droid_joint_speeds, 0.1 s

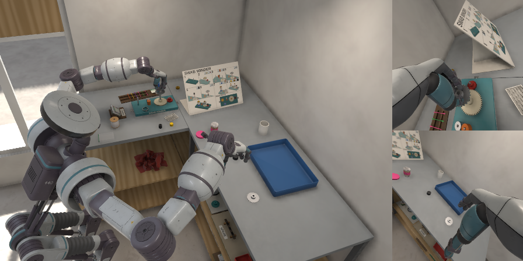R joints 36 109 19 108 99 -67 26, 661 -496 315, 0 0 -100, 100 0 0, 119, tips 21 -14 152, 30 130 154, 6 130 155. L joints 129 60 -83 91 65 -72 45, 882 418 137, 0 0 -100, -98 -21 0, 13, tips 21 -36 153, 34 -69 154, 8 -68 154. Torso joints 269. Base. Camera -129 -1147 1387, 49 57 -66, 78 -63 4

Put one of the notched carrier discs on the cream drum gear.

[0.00, 0.00, 0.00, 0.00, 0.00, 0.00, 0.00, 0.00, 0.000, 0.000, 0.000, 0.000, 0.000, 0.000, 0.000, 0.000, 0.000, -0.03, 0.01, 0.00, 0.01, -0.02, 0.02, 0.02, 1.00, 0.000, 0.000, 0.000, 0.000, 0.000, 0.000, 0.000, 0.000, 0.000, 0.000, 0.000, 0.000, 0.00]
